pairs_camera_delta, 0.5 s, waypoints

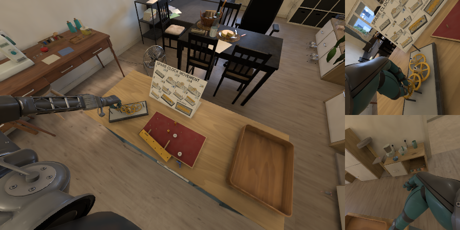R 503 528 258, 26 -37 89, 83 56 -1, 96, tips 15 -12 123, 21 106 124, 4 106 125, -13 107 122. L -398 -59 826, -18 34 92, -65 66 -37, 3, tips 14 -39 124, 25 -56 125, 6 -57 125, -10 -43 55. Base. Head 36 59. Camera 788, 0 -52 -85

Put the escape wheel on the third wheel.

R: position x=+0 y=+0 z=+0 | L: position x=+0 y=+4 z=+7 grip=-3 thumb thumb_x=+3 thumb_y=-11 thumb_z=-3 index index_x=-2 index_y=+7 index_z=-2 middle middle_x=+0 middle_y=+5 middle_z=-2 ring ring_x=+0 ring_y=+0 ring_z=+0 | base forward=+0 left=+0 turn_left=+0.0 | head pan=-0.1 tilt=+0.0
